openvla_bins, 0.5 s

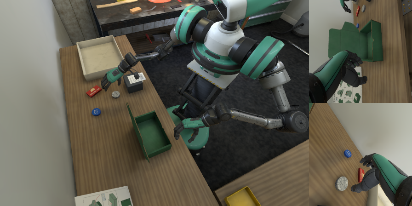R -270 -105 965, -34 47 81, -75 39 -54, 82, tips 15 -2 125, 21 95 126, 4 95 125, -13 96 122, -27 95 107. L 144 170 733, -25 89 37, 91 35 -24, 44, tips 15 -18 124, 21 -76 125, 4 -76 125, -13 -77 121, -27 -79 109. Base. Camera 867, 3 -56 -83

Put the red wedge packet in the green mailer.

88 121 136 113 179 175 217 128 128 128 128 128 128 128 128 128 128 128 128 128 128 128 128 128 128 128 128 128 117 128 128 128 128 128 128 128 128 128 128 128 128 128 128 128 128 128 128
